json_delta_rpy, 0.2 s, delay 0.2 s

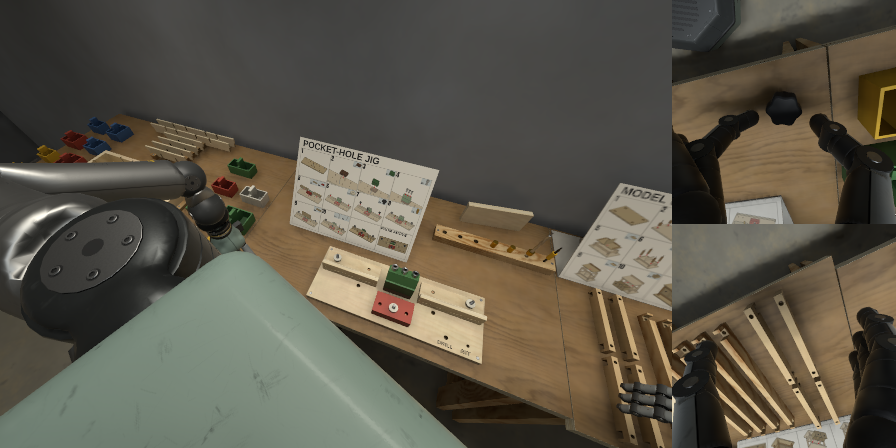R 518 -431 122, 0 0 -100, 0 100 0, 126, tips 0 -75 145, 23 74 147, 0 74 147, -23 74 147. L 199 525 55, 0 0 -100, -4 100 0, 48, tips 0 34 145, 23 -103 129, 0 -32 146, -23 -99 133. Base. Head 42 53. Camera 109 50 732, 45 40 -80, 67 -75 0

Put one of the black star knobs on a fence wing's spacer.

{"left": {"position": {"x": 0.5, "y": 0.1, "z": -2.5}}}
